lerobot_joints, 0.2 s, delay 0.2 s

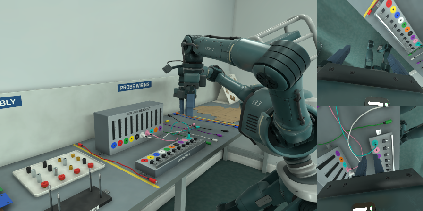R joints 120 41 -100 106 -65 94 4, 411 -154 173, -2 1 -100, -86 50 2, 21. L joints 151 44 -119 105 134 -98 53, 362 205 278, 0 0 -100, 0 -100 0, 110. Torso joints 257. Base. Camera 328 935 450, 19 -96 -22, -98 -20 1
{"right_j1.pos": 119.8, "right_j2.pos": 40.5, "right_j3.pos": -99.5, "right_j4.pos": 105.6, "right_j5.pos": -64.6, "right_j6.pos": 94.0, "right_j7.pos": 4.2, "right_grip.pos": 19, "left_j1.pos": 151.1, "left_j2.pos": 44.1, "left_j3.pos": -118.5, "left_j4.pos": 104.9, "left_j5.pos": 133.8, "left_j6.pos": -97.5, "left_j7.pos": 52.8, "left_grip.pos": 100, "t1.pos": 257.2, "forward.pos": 0.0, "left.pos": 0.0, "turn_left.pos": 0.0}

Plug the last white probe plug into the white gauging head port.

{"right_j1.pos": 125.7, "right_j2.pos": 53.7, "right_j3.pos": -103.4, "right_j4.pos": 116.5, "right_j5.pos": -49.2, "right_j6.pos": 95.2, "right_j7.pos": 39.0, "right_grip.pos": 19, "left_j1.pos": 151.1, "left_j2.pos": 44.0, "left_j3.pos": -118.5, "left_j4.pos": 104.7, "left_j5.pos": 133.9, "left_j6.pos": -97.7, "left_j7.pos": 52.7, "left_grip.pos": 100, "t1.pos": 256.0, "forward.pos": 0.2, "left.pos": 0.0, "turn_left.pos": 0.0}
